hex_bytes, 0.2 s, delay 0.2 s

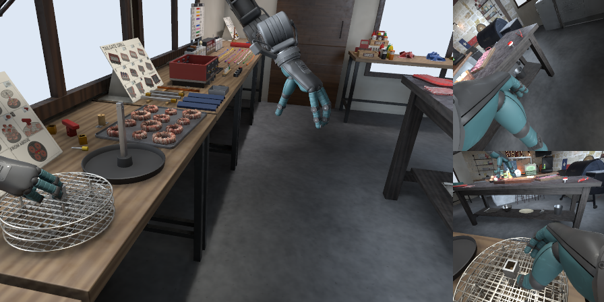R -372 392 620, 13 79 60, 98 -1 -20, 43, tips 15 18 124, 23 76 125, 6 76 125, -10 40 66. L 194 266 807, 0 100 0, -76 0 65, 96, tips 15 12 123, 21 -106 124, 4 -106 125, -13 -107 122. Base. Camera 1368, 2 42 91, 100 -5 0

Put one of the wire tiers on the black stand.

82E7F485180F80F80E8B5800800800800800800800800800800800800800800800800800800000800800800800800800800800800800800800800800800
